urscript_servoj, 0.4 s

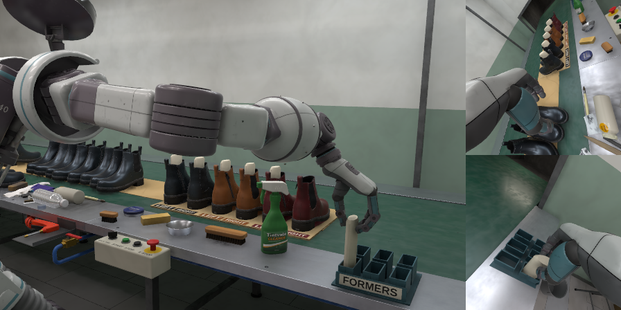R joints 139 98 -118 105 53 -78 93, 549 -750 913, 6 10 -99, 22 -97 -8, 23, tips 22 37 152, 30 79 154, 6 80 154. L joints 117 116 -81 128 108 -57 -44, 444 539 1061, 20 17 -96, -67 74 -1, 60, tips 21 -17 153, 30 -98 155, 6 -98 154. Torso joints 423. Base. Camera -403 -1236 1253, 71 68 -16, 69 -72 1
servoj([2.4181, 1.7040, -2.0547, 1.8305, 0.9195, -1.3632, 1.6184]) # right
rq_move(206) # right
set_thumb([0.022, 0.037, 0.152]) # right
set_index([0.030, 0.079, 0.154]) # right
set_middle([0.006, 0.080, 0.154]) # right
servoj([2.0502, 2.0199, -1.4201, 2.2265, 1.8794, -1.0032, -0.7646]) # left
rq_move(126) # left
set_thumb([0.021, -0.017, 0.153]) # left
set_index([0.030, -0.098, 0.155]) # left
set_middle([0.006, -0.098, 0.154]) # left
set_torso([0.423])
set_base([0.000, 0.000, 0.0000])

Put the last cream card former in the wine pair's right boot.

servoj([2.5093, 1.7162, -2.0510, 1.8422, 0.9374, -1.4456, 1.5649]) # right
rq_move(238) # right
set_thumb([0.023, 0.048, 0.150]) # right
set_index([0.030, 0.072, 0.152]) # right
set_middle([0.006, 0.076, 0.153]) # right
servoj([2.0486, 2.0207, -1.4251, 2.2260, 1.8784, -1.0000, -0.7673]) # left
set_torso([0.424])
set_base([0.000, 0.000, -0.0002])
